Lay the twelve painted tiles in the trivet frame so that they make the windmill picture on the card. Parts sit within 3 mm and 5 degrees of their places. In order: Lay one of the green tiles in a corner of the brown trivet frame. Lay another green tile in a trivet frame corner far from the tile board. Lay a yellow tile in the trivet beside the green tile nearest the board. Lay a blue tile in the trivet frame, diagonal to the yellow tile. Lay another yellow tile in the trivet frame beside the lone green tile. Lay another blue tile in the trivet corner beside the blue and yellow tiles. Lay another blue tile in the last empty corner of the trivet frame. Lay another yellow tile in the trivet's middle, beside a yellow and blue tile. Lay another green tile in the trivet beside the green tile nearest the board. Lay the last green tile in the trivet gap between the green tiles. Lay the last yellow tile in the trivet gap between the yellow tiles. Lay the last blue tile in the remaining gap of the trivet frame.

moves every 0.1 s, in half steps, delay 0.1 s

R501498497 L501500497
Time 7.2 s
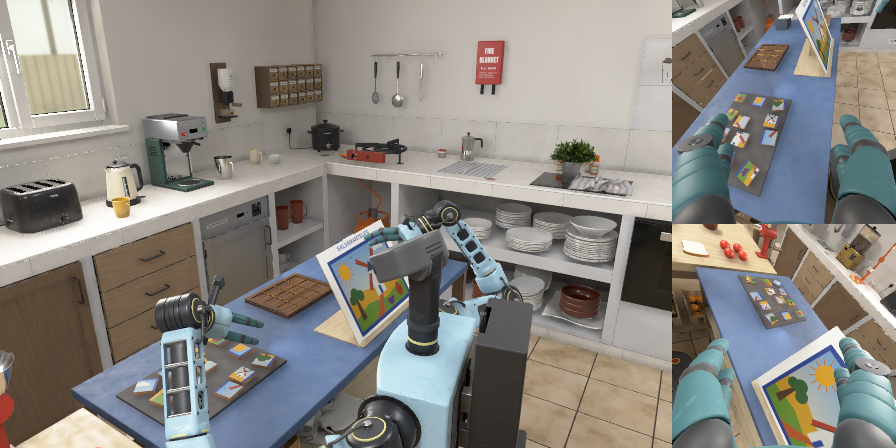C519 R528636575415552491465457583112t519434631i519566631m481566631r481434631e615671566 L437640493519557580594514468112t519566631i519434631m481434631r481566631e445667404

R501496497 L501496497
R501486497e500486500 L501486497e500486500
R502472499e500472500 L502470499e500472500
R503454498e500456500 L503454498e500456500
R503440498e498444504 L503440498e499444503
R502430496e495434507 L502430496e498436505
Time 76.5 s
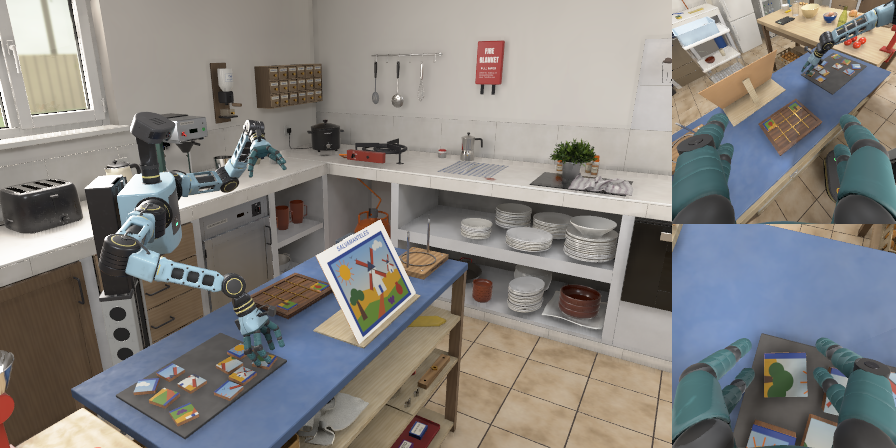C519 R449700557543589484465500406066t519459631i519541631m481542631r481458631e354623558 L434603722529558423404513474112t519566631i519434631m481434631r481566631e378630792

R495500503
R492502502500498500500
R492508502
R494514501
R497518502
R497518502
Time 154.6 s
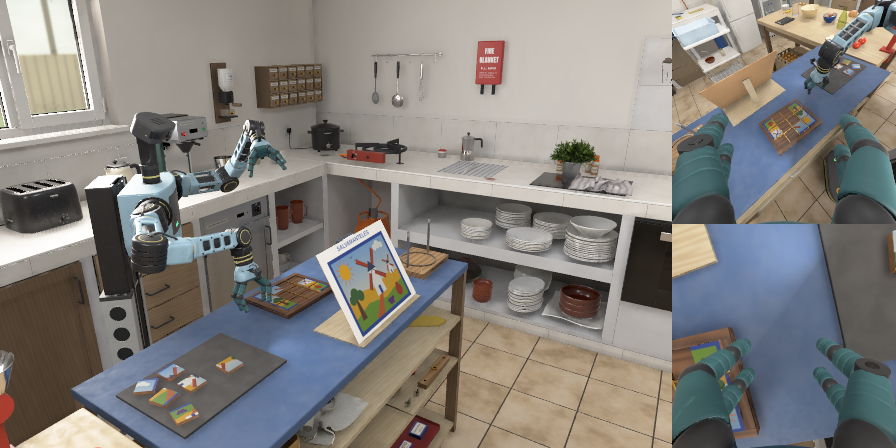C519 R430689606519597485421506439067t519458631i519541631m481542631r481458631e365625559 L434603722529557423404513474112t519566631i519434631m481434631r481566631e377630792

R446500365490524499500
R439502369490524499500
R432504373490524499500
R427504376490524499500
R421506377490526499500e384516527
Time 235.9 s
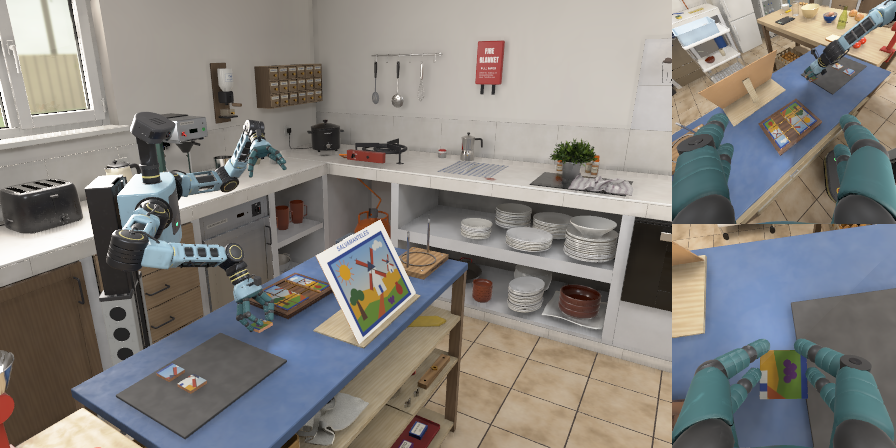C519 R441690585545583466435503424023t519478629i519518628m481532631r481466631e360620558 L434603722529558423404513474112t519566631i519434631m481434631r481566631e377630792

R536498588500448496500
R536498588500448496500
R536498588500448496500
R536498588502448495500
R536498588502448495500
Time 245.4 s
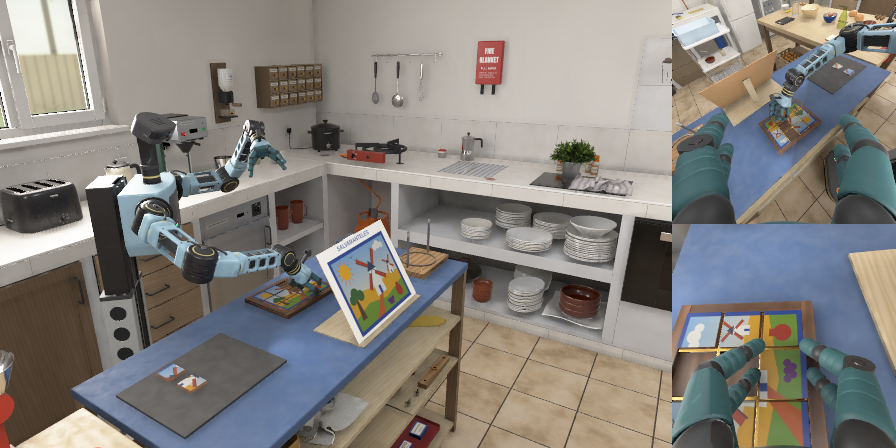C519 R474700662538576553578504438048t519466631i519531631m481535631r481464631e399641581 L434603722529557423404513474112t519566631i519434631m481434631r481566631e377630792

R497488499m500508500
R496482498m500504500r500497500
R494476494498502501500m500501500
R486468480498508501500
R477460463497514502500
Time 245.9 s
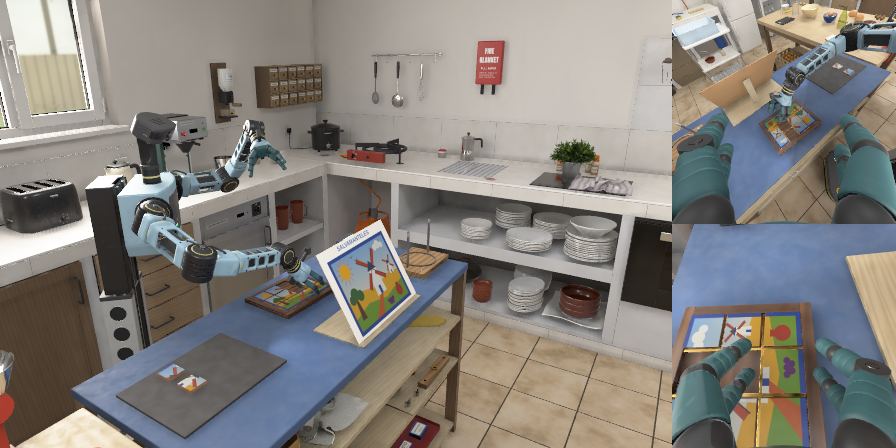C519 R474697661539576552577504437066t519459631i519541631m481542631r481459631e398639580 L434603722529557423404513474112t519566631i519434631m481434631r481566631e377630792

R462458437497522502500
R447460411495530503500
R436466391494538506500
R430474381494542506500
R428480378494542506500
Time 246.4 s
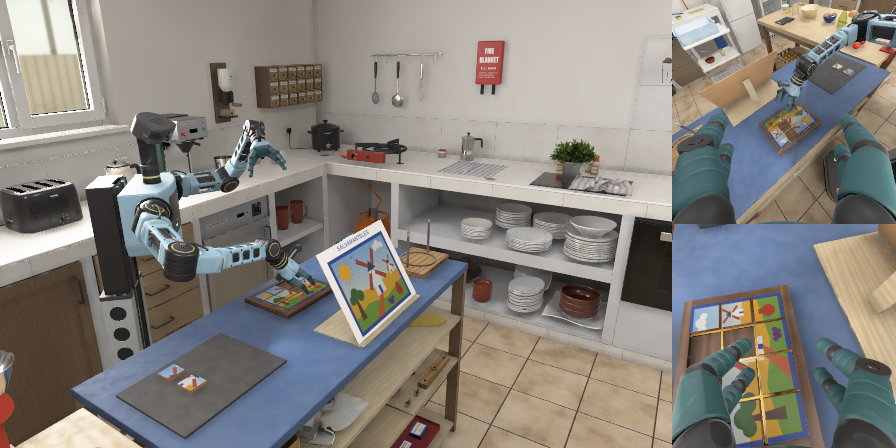C519 R464689644547579541563503422066t519459631i519541631m481542631r481459631e385633568 L434603722529557423404513474112t519566631i519434631m481434631r481566631e377630792

R427486376495542507500
R425490377495544507500
R425496377496544509500
R427498376495544507500
R427500376496544509500e396456483
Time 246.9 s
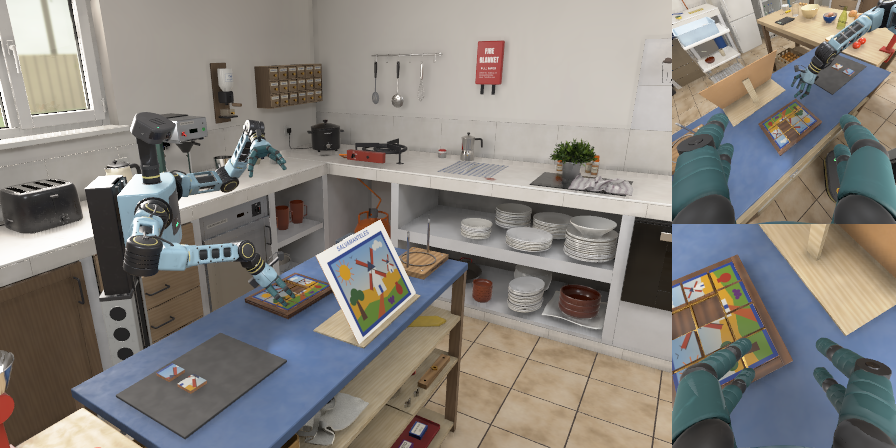C519 R451688619553582523537503407066t519459631i519541631m481542631r481459631e364623559 L434603722529557423404513474112t519566631i519434631m481434631r481566631e378630792

R426502374496544509500
R426502374496544509500
R426504374496544509500
R426506374497544511500
R427508376499544510500e415464516
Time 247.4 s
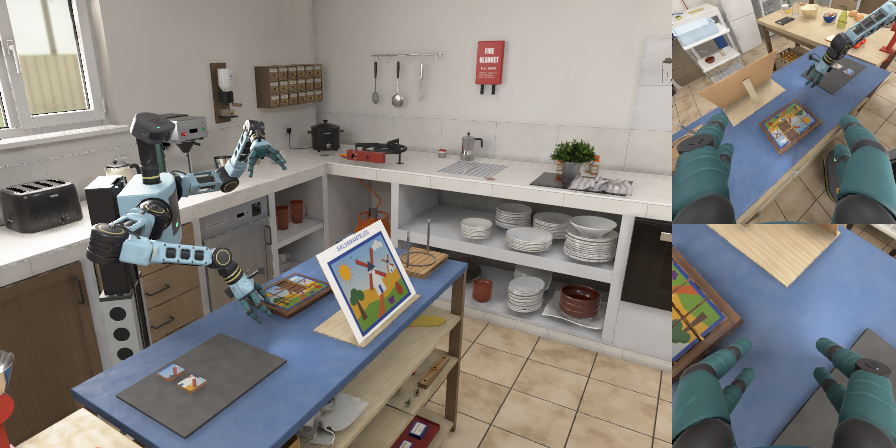C519 R437688593553585506508502400066t519459631i519541631m481542631r481459631e343614559 L434603722529557423404513474112t519566631i519434631m481434631r481566631e378630792

R427510376499542510500e419468519
R427510376498542508500
R425512377498542508500
R425512377500544509500
R425514377500544509500
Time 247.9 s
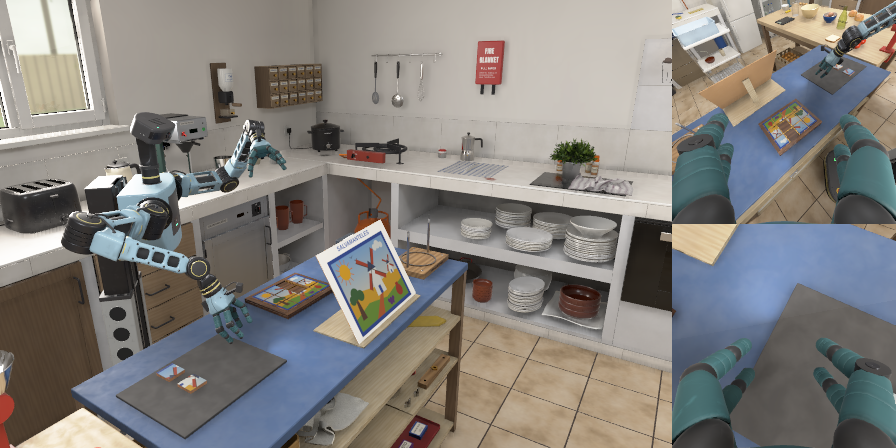C519 R422691568547588491479502402066t519459631i519541631m481542631r481459631e329607563 L434603722529557423404513474112t519566631i519434631m481434631r481566631e378630792

R427516376500544509500e464484518
R427518376500542509500e471492514
R429522379500542509500
R431526387502540508500
R441526405501534506500
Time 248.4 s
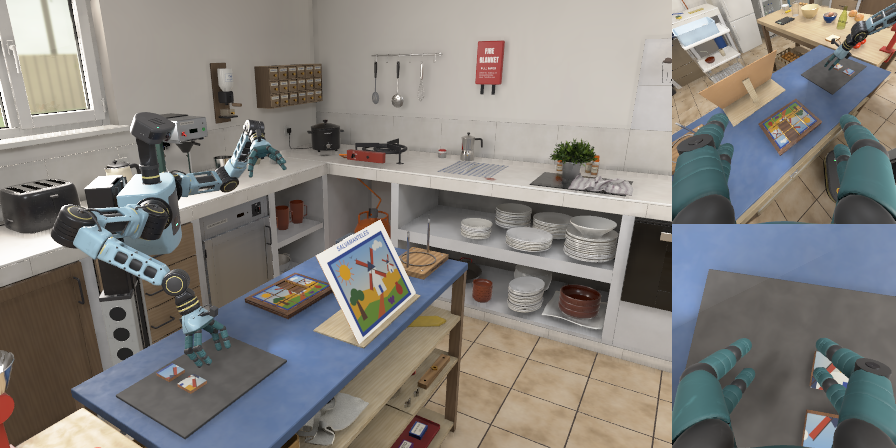C519 R410694546539590481454501411066t519459631i519541631m481542631r481459631e324605566 L434603722529557423404513474112t519566631i519434631m481434631r481566631e378630792

R454524427500526504500
R468520452499516503500
R480516472499510503500
R487512485
R493508492
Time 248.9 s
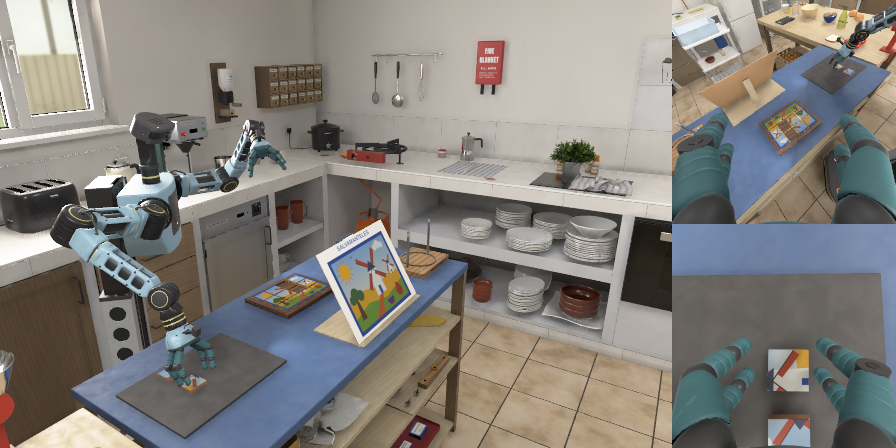C519 R402700533533592477441500419066t519459631i519541631m481542631r481459631e324605566 L434603722529557423404513474112t519566631i519434631m481434631r481566631e378630792

hold
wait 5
R498498504
hold
hold
R499498503
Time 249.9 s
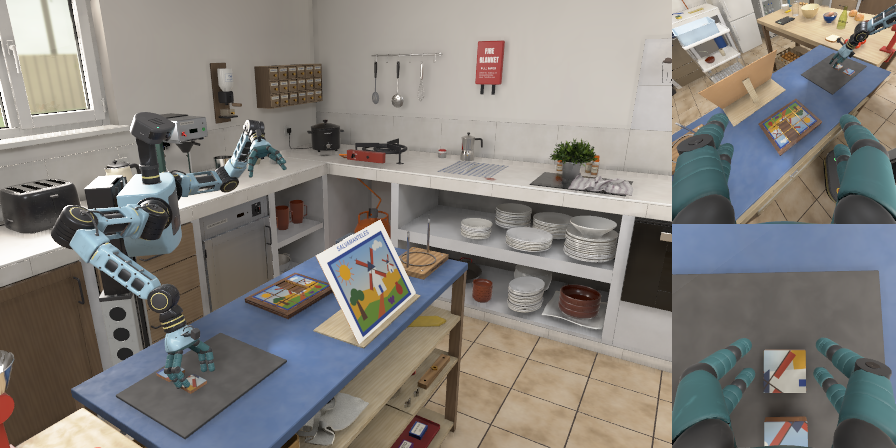C519 R402700533533592476441500419066t519459631i519541631m481542631r481459631e324605565 L434603722529557423404513474112t519566631i519434631m481434631r481566631e378630792

hold
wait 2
R498508501499502498500
R496518500
R496522500
R497522502500502500500
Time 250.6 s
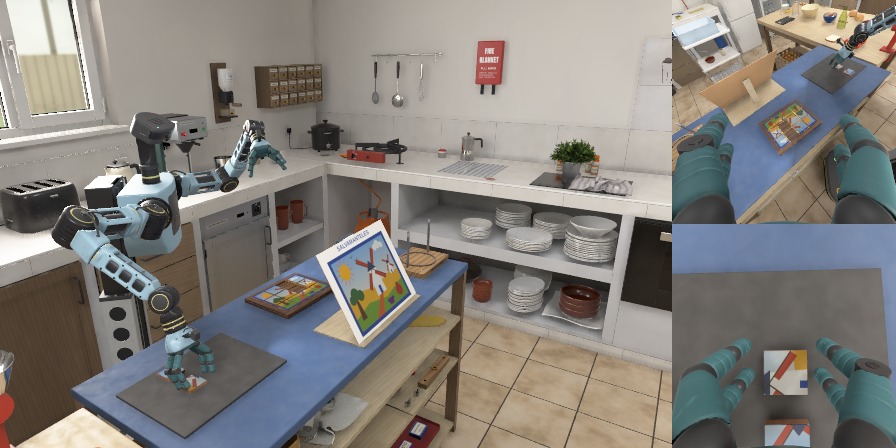C519 R402702533533591476440500420066t519459631i519541631m481542631r481459631e325606565 L434603722529557423404513474112t519566631i519434631m481434631r481566631e378630792

R498514501
R498508501
R498504501
hold
hold
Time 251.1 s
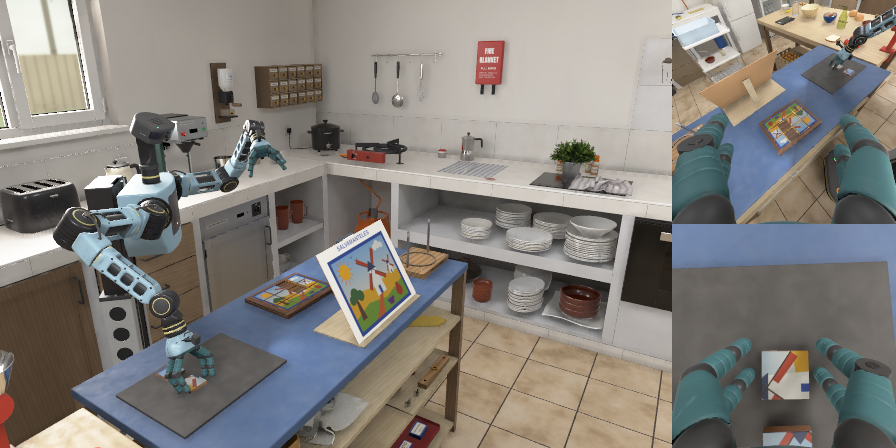C519 R402704533533591476440500420066t519459631i519541631m481542631r481459631e326607564 L434603722529557423404514474112t519566631i519434631m481434631r481566631e378630792

hold
Rt500511500i500488500m500488500r500512500
R500500500
Rt500512500i500488500r500512500
Rt500512500i500488500m500488500r500512500
Rt500501500i500498500m500497500r500502500
Rt500502499i500496499m500492499r500507499
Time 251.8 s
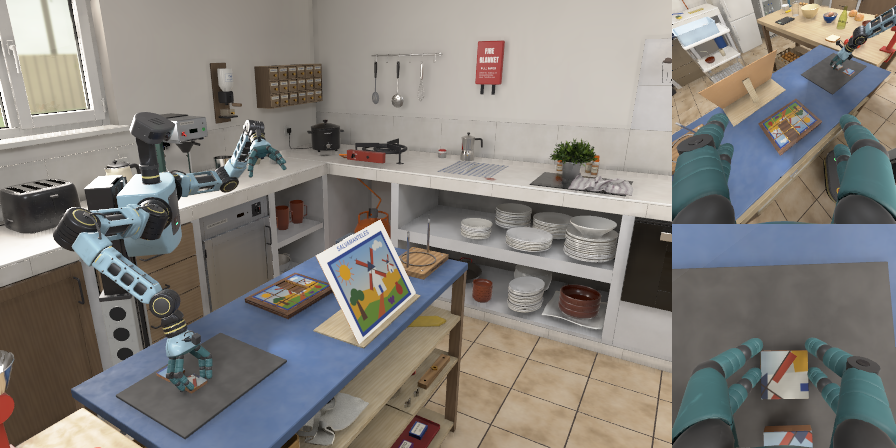C519 R402704533532591476440500420036t519474632i519526631m481534632r481467632e326607564 L434603722529557423404513474112t519566631i519434631m481434631r481566631e378630792

R499498498t500503498i500493498m500487497r500513497e496506500
R499492498t500505498i500491497m500486497r500514497
R499482498i500493498
R498476501
R497474502
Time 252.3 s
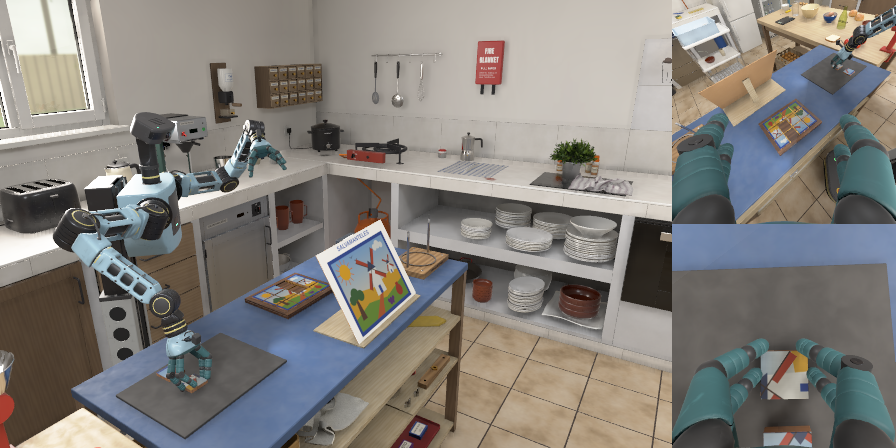C519 R402703533532591476440500420025t519477629i519519629m481533631r481467631e325607565 L434603722529558423404513474112t519566631i519434631m481434631r481566631e378630792

R498476504
hold
R498490501
hold
hold
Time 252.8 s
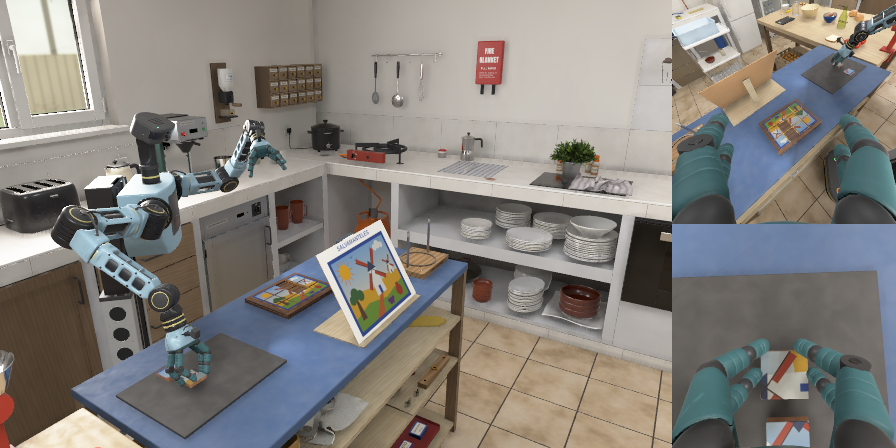C519 R402700533532591476440500420024t519478629i519518628m481533631r481467631e324606565 L434603722529557423404513474112t519566631i519434631m481434631r481566631e378630792

hold
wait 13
R505488513500496500500
R515476531499490498500
R530468561497480499500
R546468589496472498500
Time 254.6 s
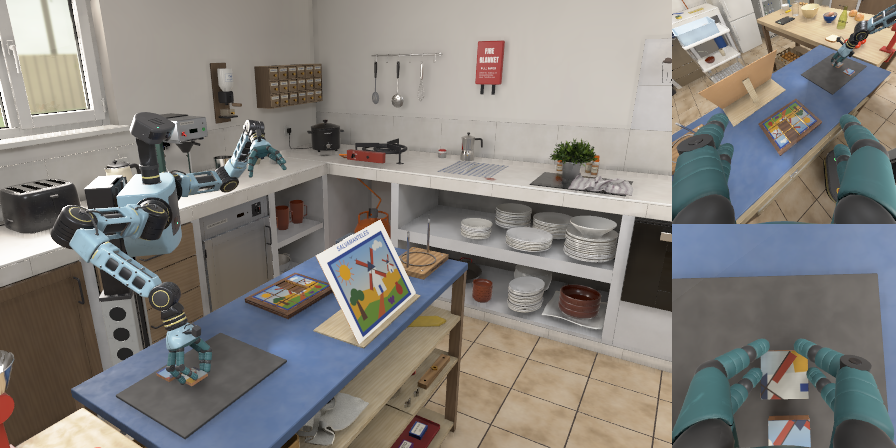C519 R403698535533591476442500418024t519478629i519518628m481533631r481467631e324605566 L434603722529558424404513474112t519566631i519434631m481434631r481566631e378630792

R559472612495464496500e509504495
R564476625497460495500e517510490
R567480630497458495500e526516485
R566484633497456495500e538518481
R564486634497456495500e543522478
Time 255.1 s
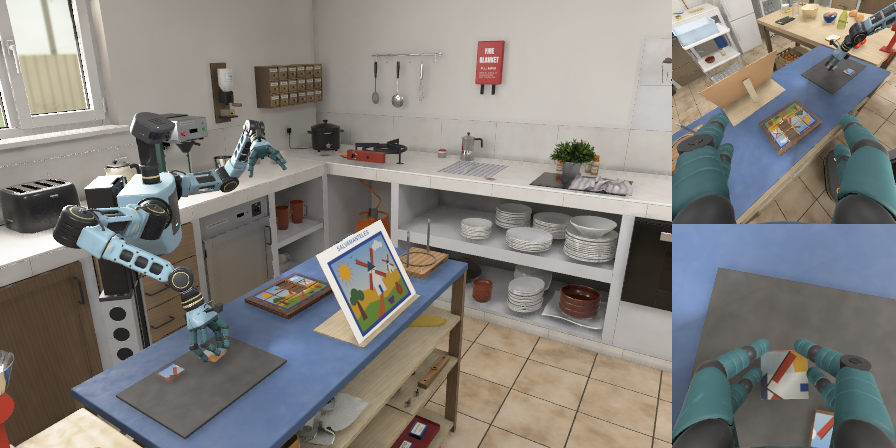C519 R416693557540590483464498407024t519478629i519518628m481533631r481467631e327606564 L434603722529558423404513474112t519566631i519434631m481434631r481566631e378630792

R563488635499456494500
R563490635499456494500
R561492636499456494500
R559494637499456494500
R558494639499456494500
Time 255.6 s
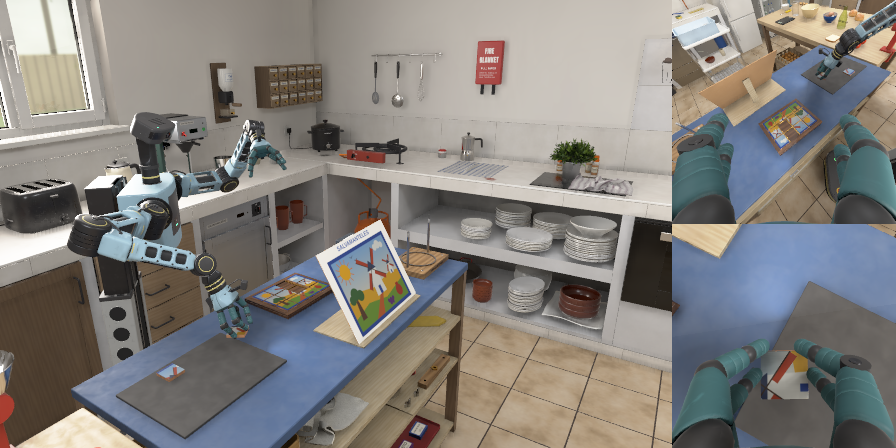C519 R428691581546588493490497401024t519478629i519518628m481533631r481467631e337610560 L434603722529558424404514474112t519566631i519434631m481434631r481566631e378630792

R557494638501456493500
R556496639501456493500
R556496639501456493500
R554498640501454493500
R554498640501454493500
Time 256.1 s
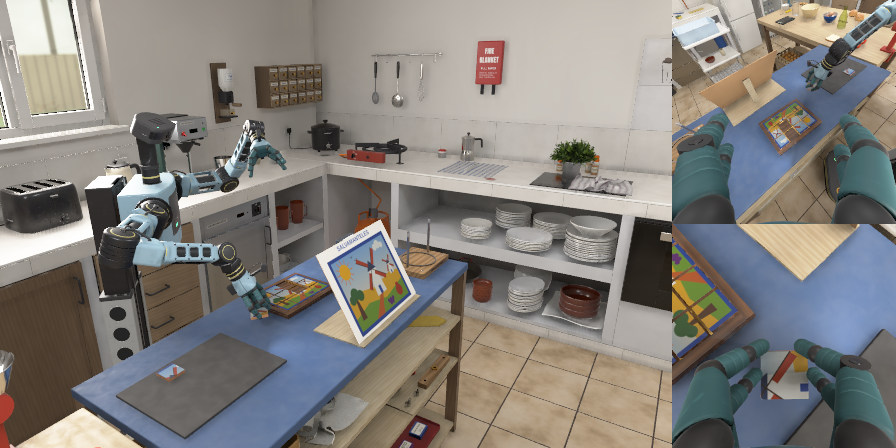C519 R441690611550586508523496403024t519478629i519518628m481533631r481467631e361621558 L434603722529558424404514474112t519566631i519434631m481434631r481566631e378630792

R549500640502456492500
R549502640502456492500
R549504640502456492500e608546549
R548504641502454492500
R548506641502454492500
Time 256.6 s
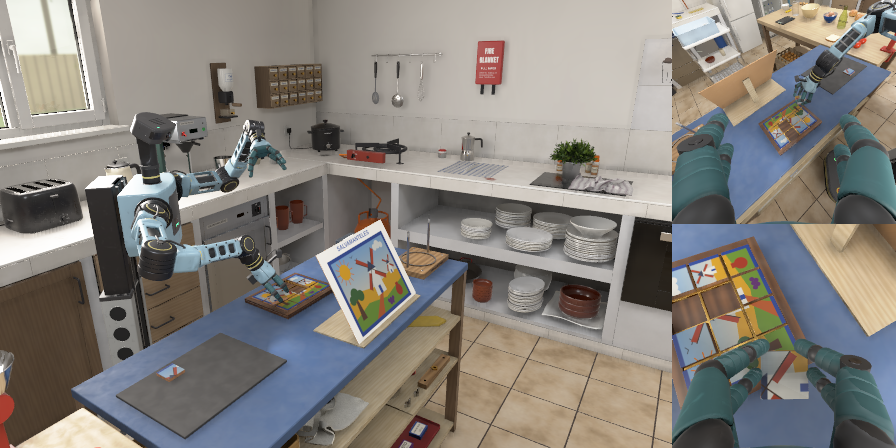C519 R452691639549584524551495414024t519478629i519518628m481533631r481467631e383632566 L434603722529558424404514474112t519566631i519434631m481434631r481566631e378630792

R545510640502456492500
R542512635503458494500
R536514615503464494500
R527514593504470495500
R517514562502480496500
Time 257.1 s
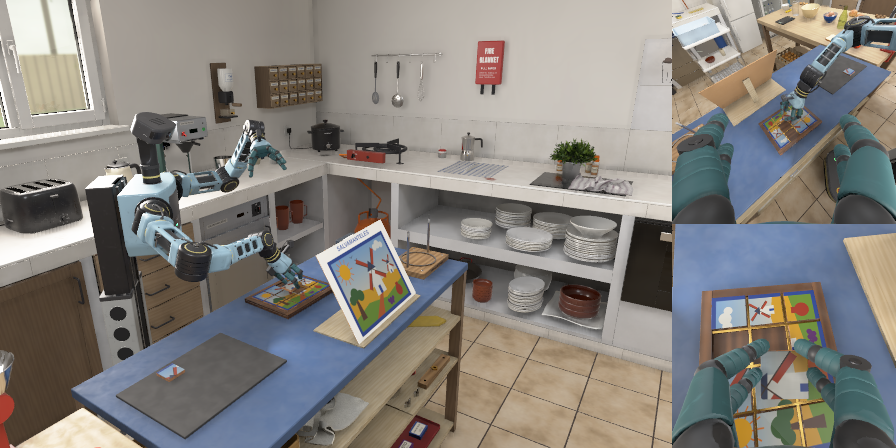C519 R460694666543582538573494432024t519478629i519518628m481533631r481467631e399639580 L434603722529558424404513474112t519566631i519434631m481434631r481566631e378630792

R510512538501488497500
R505510520501494497500
R501508511502496499500
hold
hold
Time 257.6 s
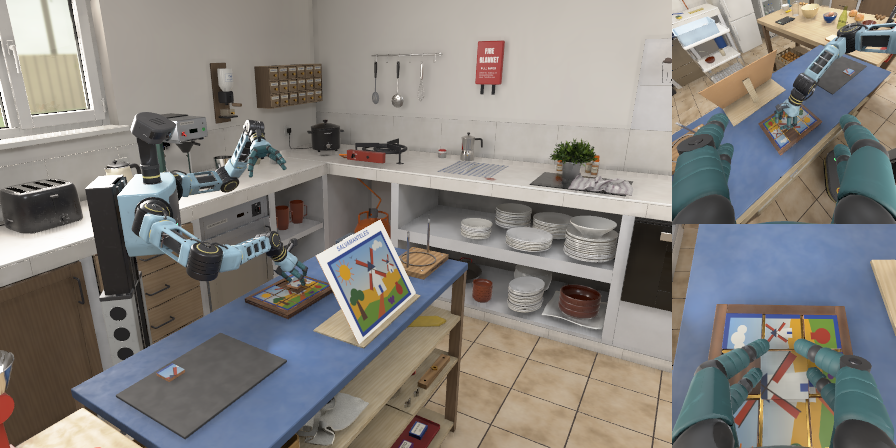C519 R462696673541581542578493438024t519478629i519518628m481533631r481467631e402640584 L434603722529557423404514474112t519566631i519434631m481434631r481566631e377630792

hold
hold
hold
R497500499
R498500497
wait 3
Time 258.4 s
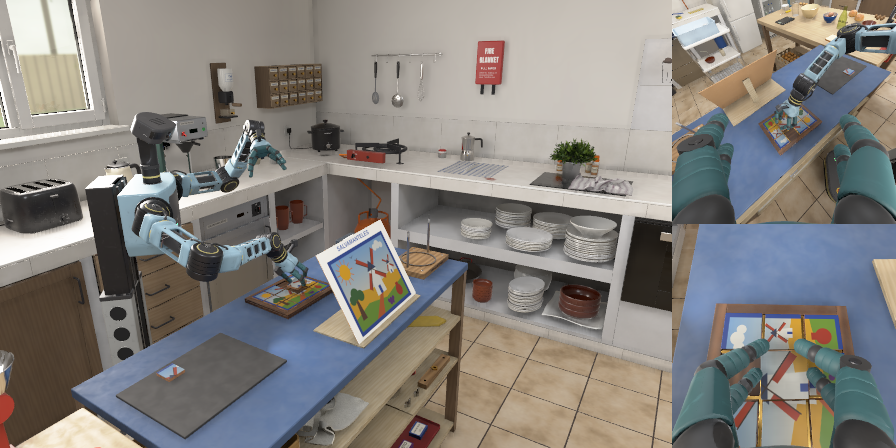C519 R463696673540581543578494438024t519478629i519518628m481533631r481467631e402640584 L434603722529557423404513474112t519566631i519434631m481434631r481566631e377630792

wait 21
R497508499
R497516499499498498500
R497518499
R499514498
R497508499
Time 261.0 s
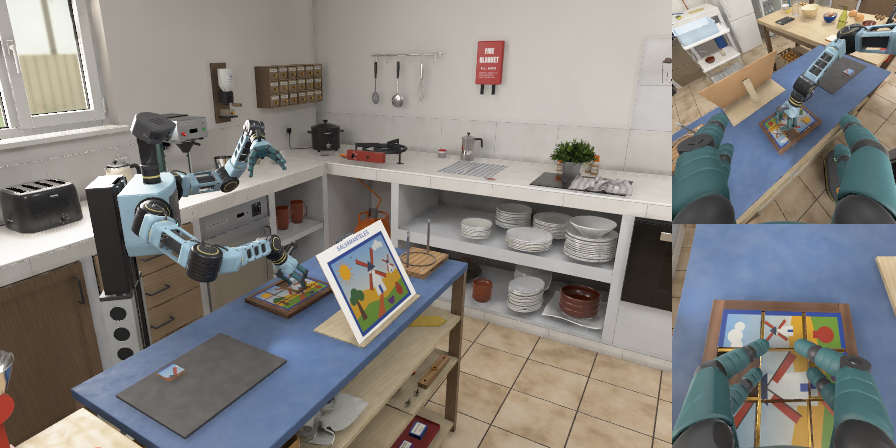C519 R462699673540581543579493439024t519478629i519518628m481533631r481467631e401641584 L434603722529557423404513474112t519566631i519434631m481434631r481566631e377630792

R495504498
R493500499
R492498498
R493500499
hold
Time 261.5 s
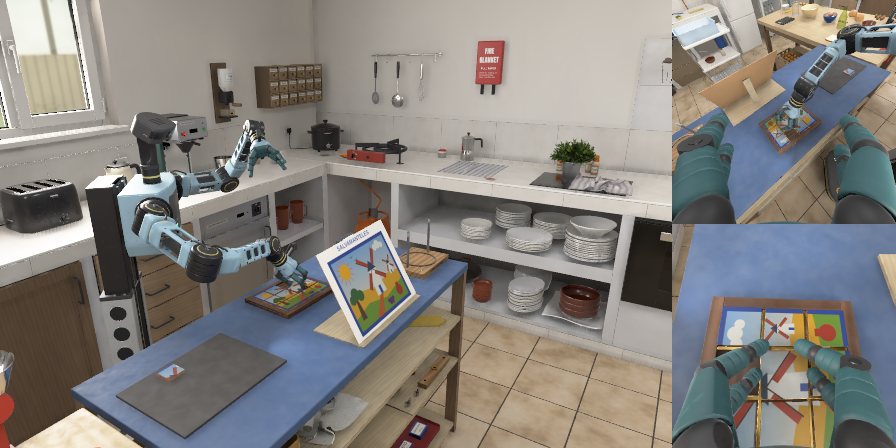C519 R462700673541581543579493439024t519478629i519518628m481534631r481467631e401642584 L434603722529557423404513474112t519566631i519434631m481434631r481566631e377630792

hold
hold
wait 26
Rt500499500i500502500m500487498r500511498
R495502498t500492501i500510502m500495499r500504499
Rt500484502i500519503m500504500r500495500
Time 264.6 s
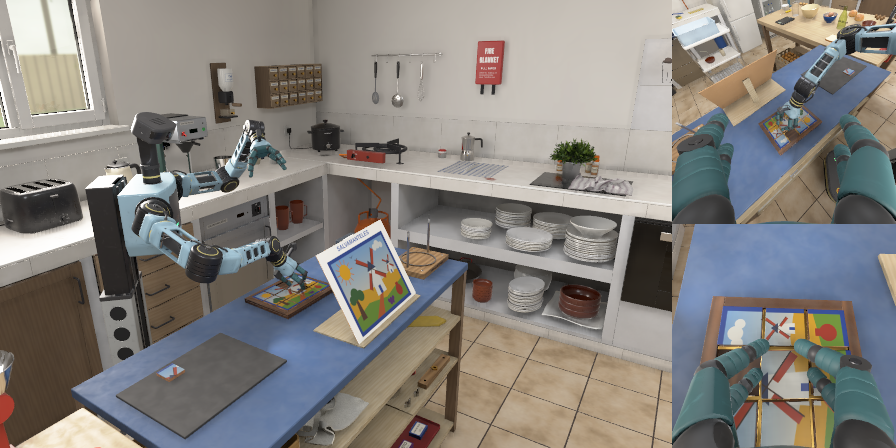C519 R462700673541581543579493439025t519477629i519519628m481534631r481468631e401642584 L434603722529557423404513474112t519566631i519434631m481434631r481566631e377630792

R496498498t500483501i500521502m500507500r500491500
R497494499i500516501m500507500r500490500
R498488501m500505500r500493500
R499482498t500498500m500502500r500497500
R498476492500502500500
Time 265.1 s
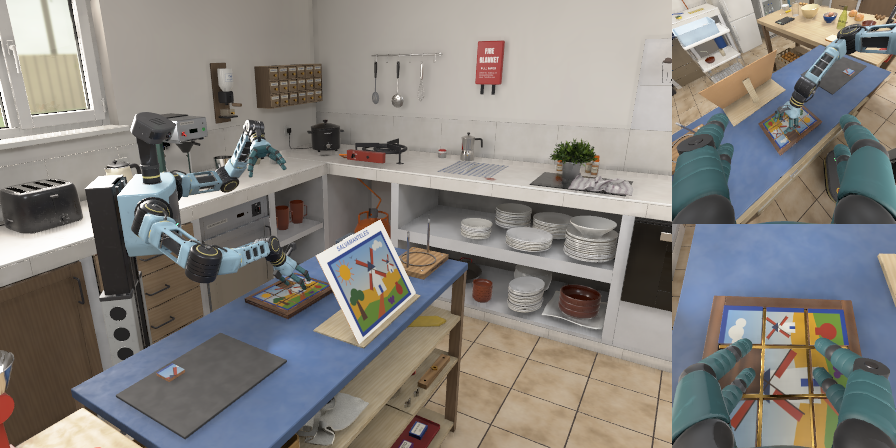C519 R461699673541581543579493439065t519459631i519541631m481542631r481458631e401641584 L434603722529557423404513474112t519566631i519434631m481434631r481566631e377630792

R496468472501508502500
R493462451499514503500
R490460418499522503500
R485462389498530504500
R481468368498536504500
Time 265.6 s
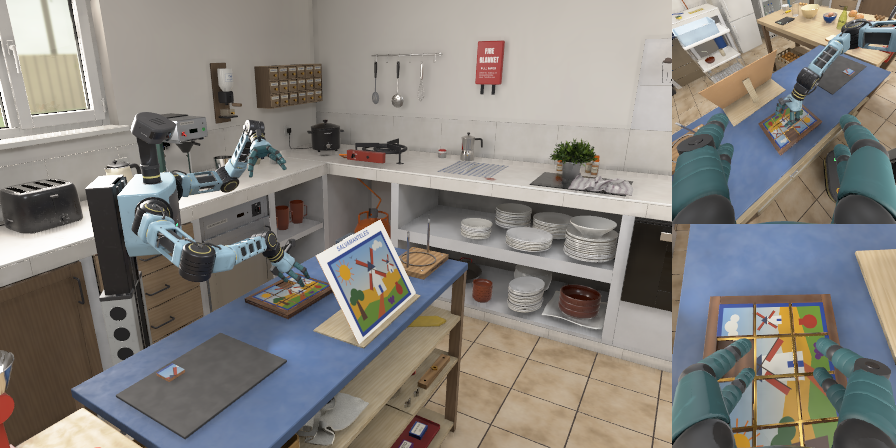C519 R461693664543581539574494432066t519459631i519541631m481541631r481458631e398638579 L434603722529557423404513474112t519566631i519434631m481434631r481566631e377630792

R475474358498540505500
R469482357498542505500
R464486355498542505500
R457490356498544505500
R453494356498544505500
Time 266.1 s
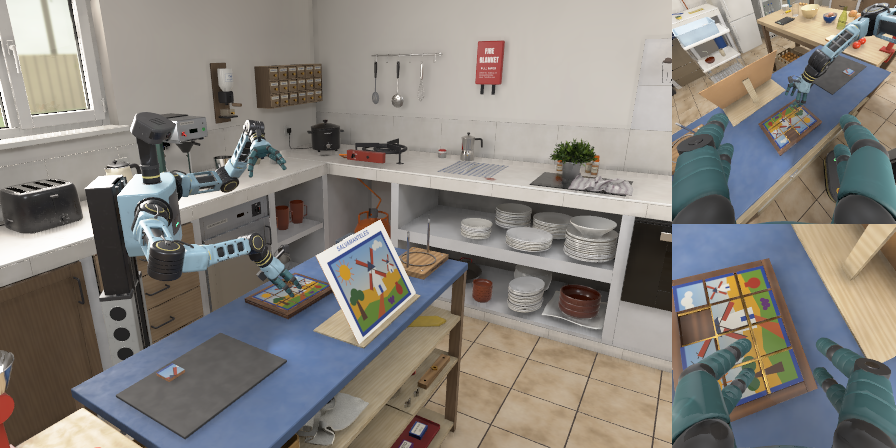C519 R455688633550583525550495414066t519459631i519541631m481541631r481458631e377629563 L434603722529557423404513474112t519566631i519434631m481434631r481566631e377630792

R447496358498544505500
R442498361498544505500
R435500365498546505500e391454482
R429502368498546505500
R422504372501546506500
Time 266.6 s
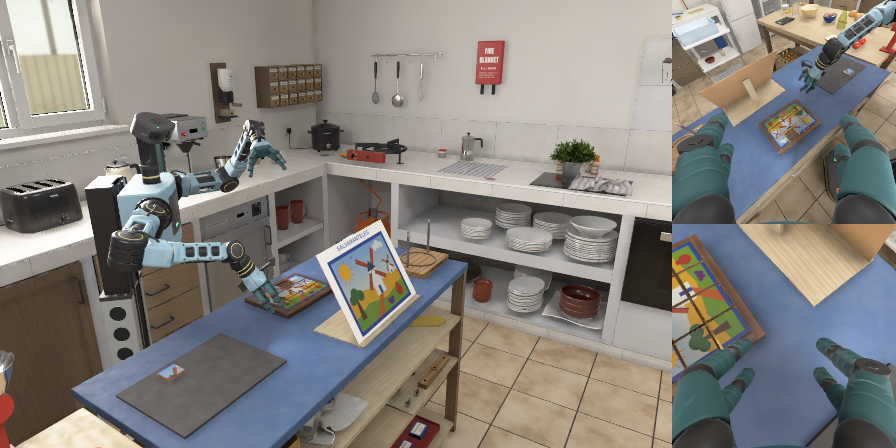C519 R444688605553584509522496403066t519459631i519541631m481541631r481458631e355619558 L434603722529557423404513474112t519566631i519434631m481434631r481566631e378630792

R416506373501546506500
R410508378501546506500
R407510380501546506500
R402510388501544506500e399462529
R397512391501544506500
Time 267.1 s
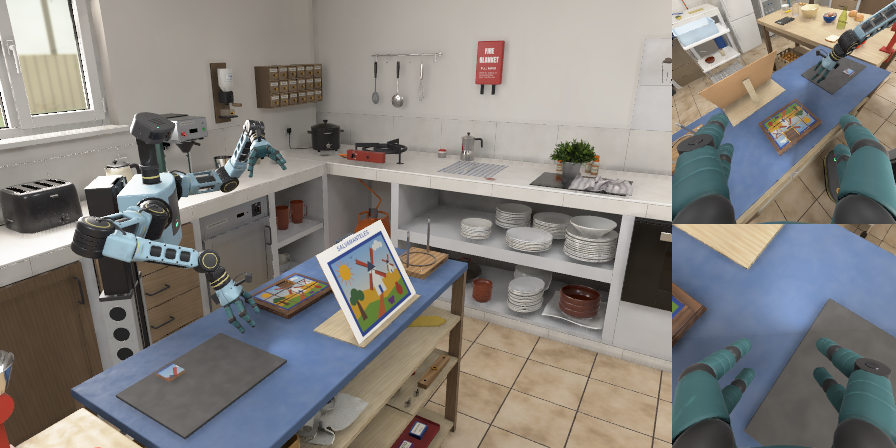C519 R427690581550586494492498400066t519459631i519541631m481541631r481458631e334609561 L434603722529557423404513474112t519566631i519434631m481434631r481566631e378630792

R392514396502544503500
R388516400502544503500
R386516404502542503500
R381518409503542505500e431472548
R380522414503540505500e440472548
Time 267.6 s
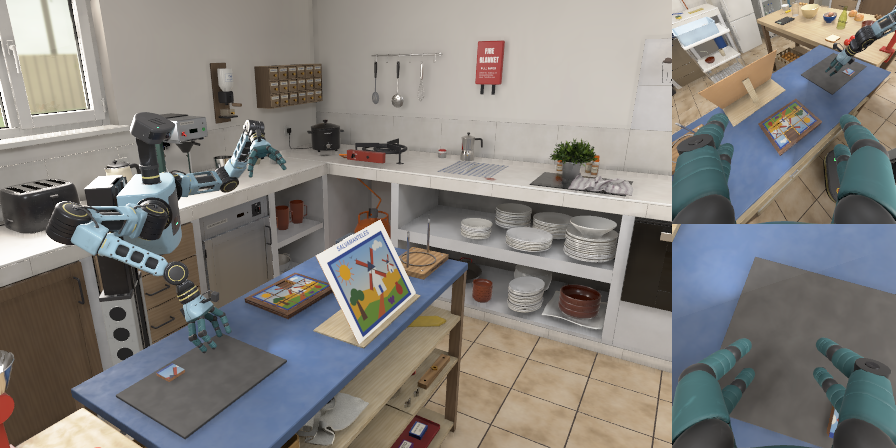C519 R407693562545588483466499406066t519459631i519541631m481541631r481458631e319603568 L434603722529557423404513474112t519566631i519434631m481434631r481566631e378630792

R381524420502540503500e462460542
R396526435502534503500e493448529
R417524451502526503500e514448517
R443520468501518502500e522464506
R463516480e513482502
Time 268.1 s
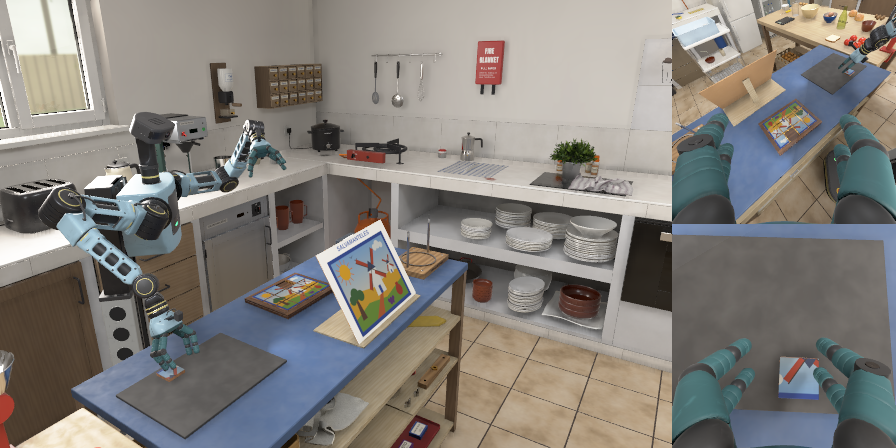C519 R387698548539589475445500417066t519459631i519541631m481541631r481458631e313595576 L434603722529557423404514474112t519566631i519434631m481434631r481566631e378630792

R478512490500506500500
R487510494
hold
hold
hold
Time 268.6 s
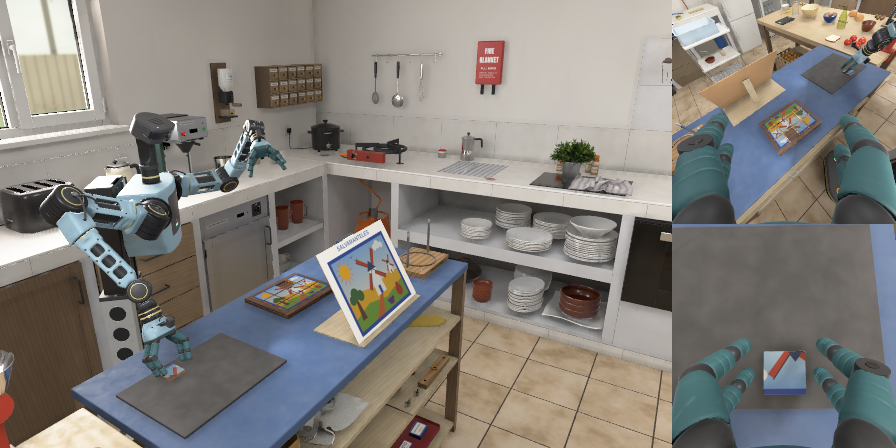C519 R383700546537589474442500419066t519459631i519541631m481541631r481458631e314594576 L434603722529557423404513474112t519566631i519434631m481434631r481566631e378630792

hold
hold
hold
R499498503
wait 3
R497500502
hold
hold
R497508502
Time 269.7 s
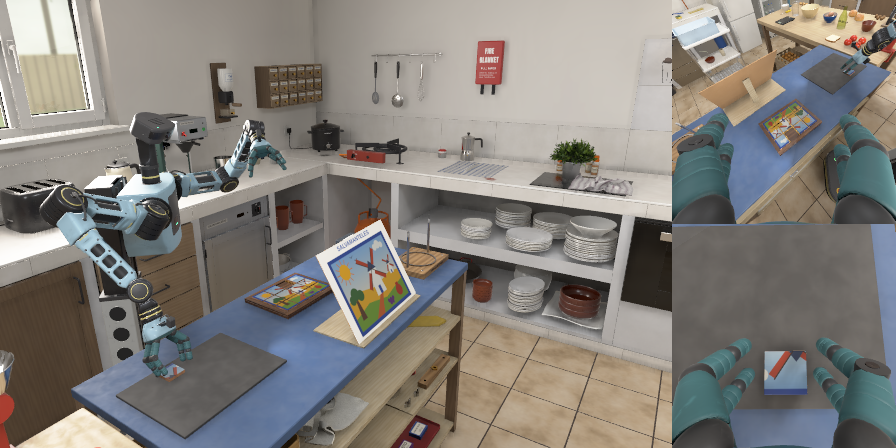C519 R383700546537589474442500419066t519459631i519541631m481541631r481458631e314594576 L434603722529557423404513474112t519566631i519434631m481434631r481566631e378630792

R496518500
R497522499
R497522499
R498516501
hold
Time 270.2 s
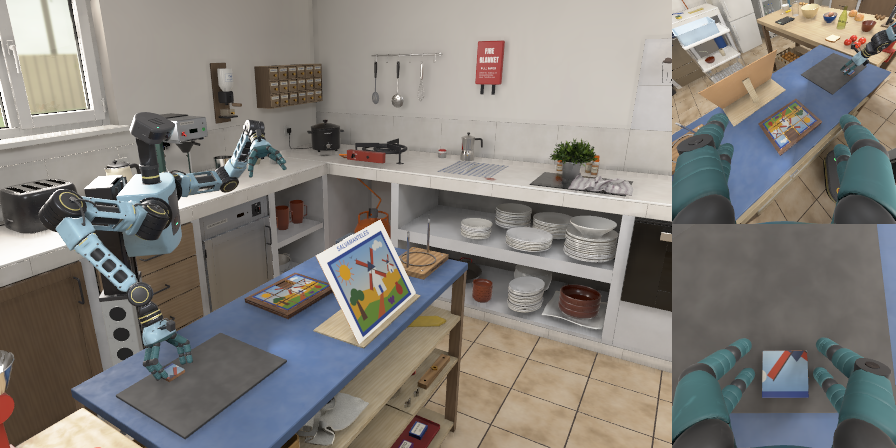C519 R383704546538589474442500419066t519459631i519541631m481541631r481458631e313598574 L434603722529557423404513474112t519566631i519434631m481434631r481566631e378630792

R497504502
hold
hold
hold
R499502498t500512500i500488500m500488500r500512500
hold
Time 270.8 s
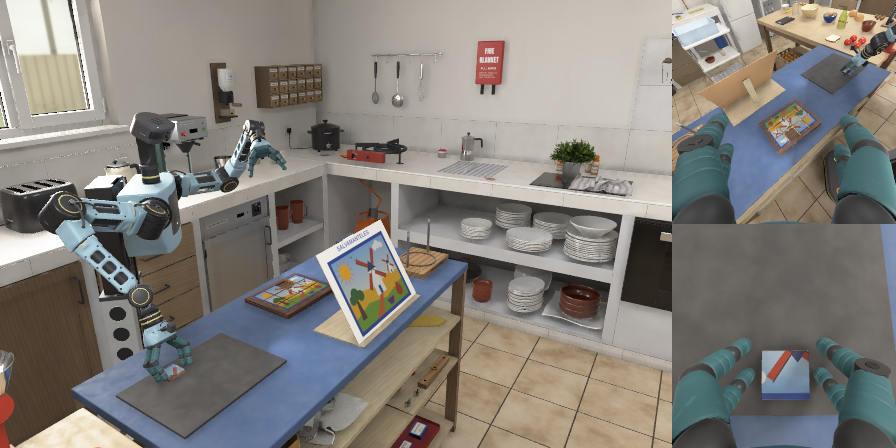C519 R383704546537589473442500419063t519461631i519540631m481542631r481459631e313598574 L434603722529557423404513474112t519566631i519434631m481434631r481566631e378630792

Rt500512500i500488500m500488500r500512500
Rt500512500i500488500m500488500r500512500
Rt500504500i500493500m500499500r500505500
R499502498i500497499m500494499r500506499
R499498498t500501499i500494498m500489498r500511498
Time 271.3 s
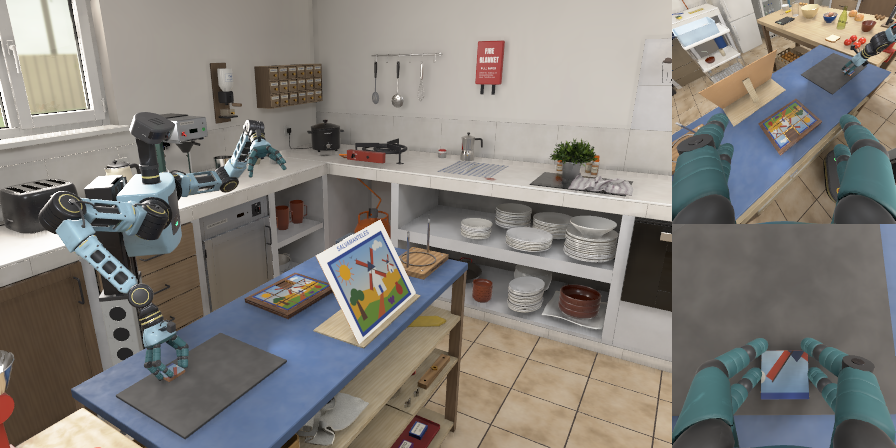C519 R383704546537589474442500419033t519475631i519525631m481535631r481467631e313598574 L434603723529557423404513474112t519566631i519434631m481434631r481566631e378630792

R499492498t500504498i500492497m500485497r500514497
R500484500m500486498
R498476501m500486498
R498474501
R498476501
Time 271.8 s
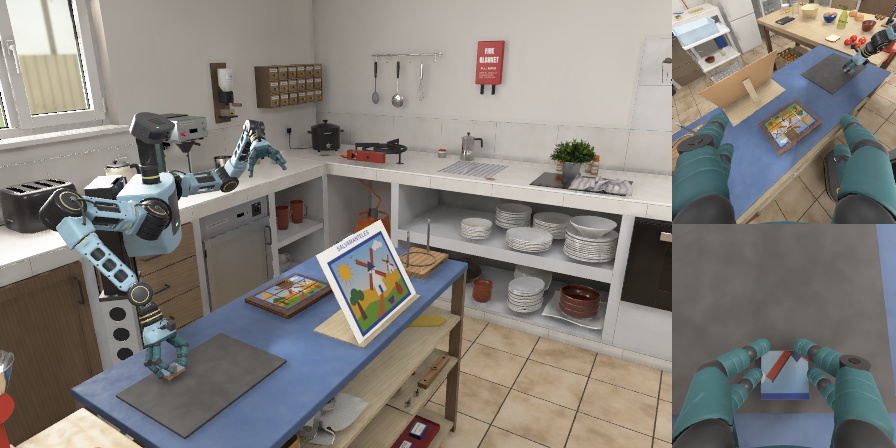C519 R383702546537589474442500419023t519479629i519517628m481534631r481468631e314596575 L434603722529558423404513474112t519566631i519434631m481434631r481566631e378630792

R498484501500500500500
hold
hold
hold
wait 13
R509488508
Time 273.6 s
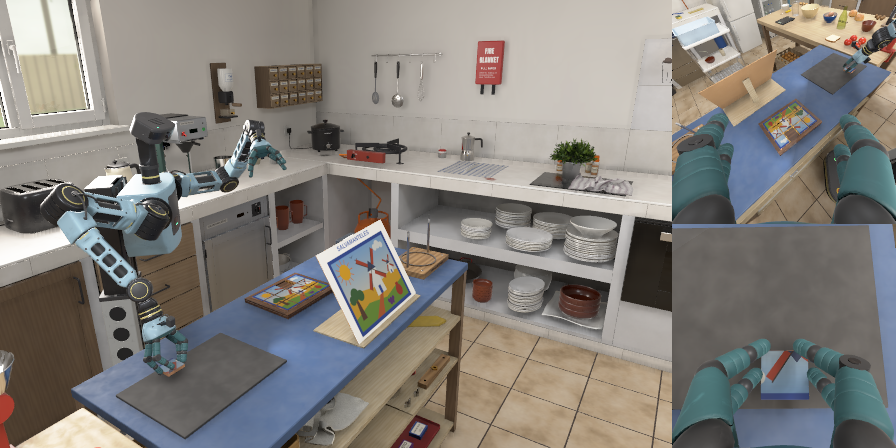C519 R383699546537589474442500419022t519479629i519517628m481534631r481468631e315593576 L434603722529557423404513474112t519566631i519434631m481434631r481566631e378630792

R523478519501500502500
R550470539502500503500
R573470555505500504500
R593474571505502504500
R602478582505502504500
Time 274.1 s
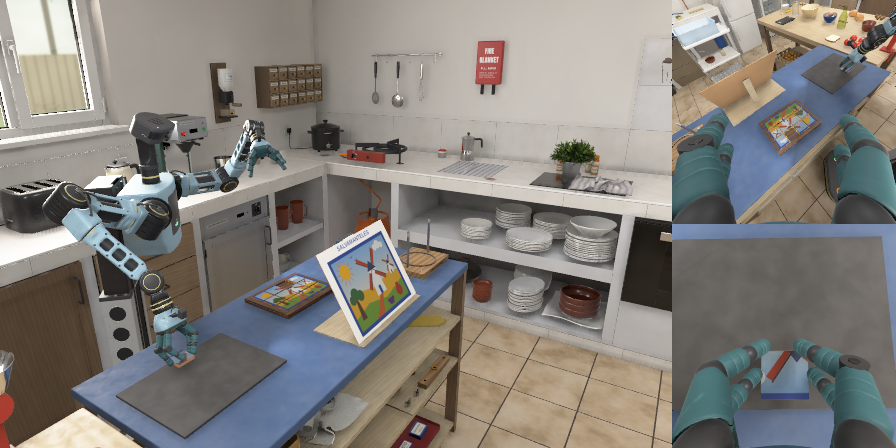C519 R394695553535590475441500419022t519479629i519517628m481534631r481468631e319593573 L434603722529557423404514474112t519566631i519434631m481434631r481566631e378630792

R604482590505500504500
R603484596506500503500
R600486600506500503500
R598488603507500505500
R595490607507500505500
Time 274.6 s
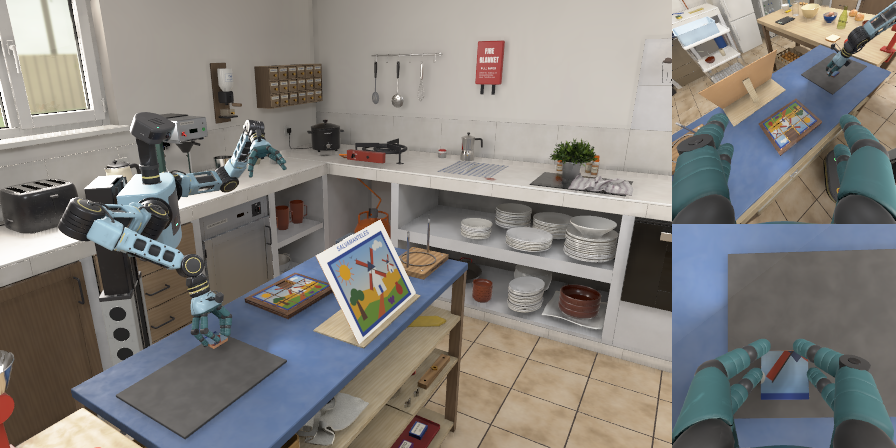C519 R412692570532592478441501419022t519479629i519517628m481534631r481468631e330600565 L434603722529558424404514474112t519566631i519434631m481434631r481566631e378630792

R590492610507500505500
R586492615506500503500
R582494619506500503500
R576494622506502503500
R571496625507502505500
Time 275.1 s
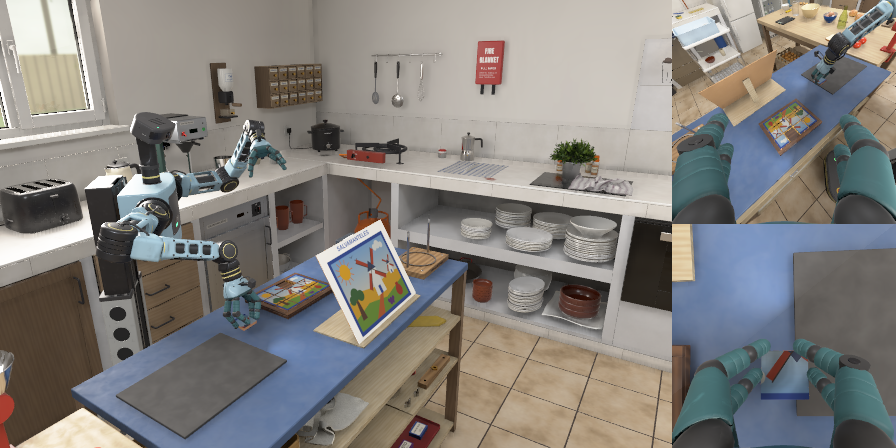C519 R430691592528594482441502420022t519479629i519517628m481534631r481468631e353614558 L434603722529558424404514474112t519566631i519434631m481434631r481566631e378630792

R563496627507500505500
R558498630507500505500
R554498632506500503500e623570559
R549500635506500503500
R544500638506500503500
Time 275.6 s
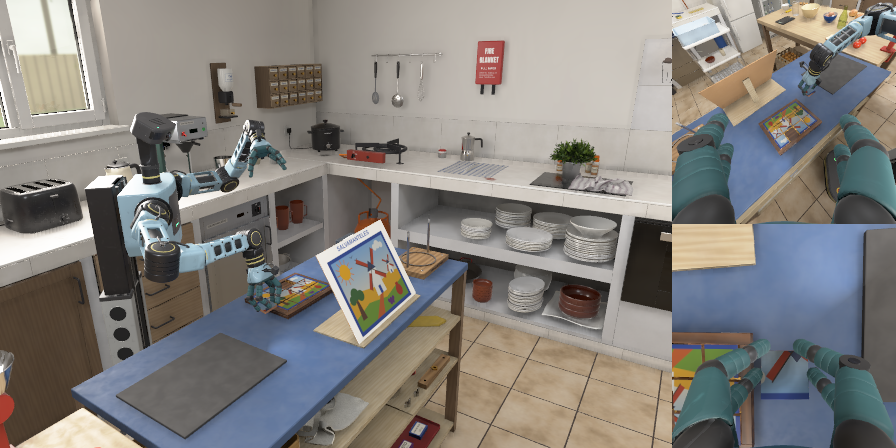C519 R443691617524596487440504420022t519479629i519517628m481534631r481468631e379631564 L434603722529558424404514474112t519566631i519434631m481434631r481566631e378630792

R538502640507500505500
R533504640507500505500
R527506641507500505500
R522506639506500503500
R517508640506500503500
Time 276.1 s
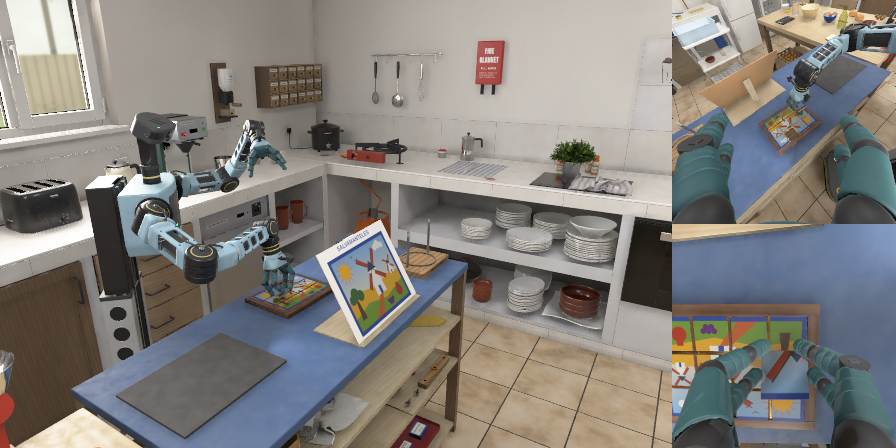C519 R451693647519598491439505421022t519479629i519517628m481534631r481468631e403642586 L434603722529558424404513474112t519566631i519434631m481434631r481566631e378630792

R512510638508500502500
R508514631508500502500
R503516611
R502516584505500502500
R499514556
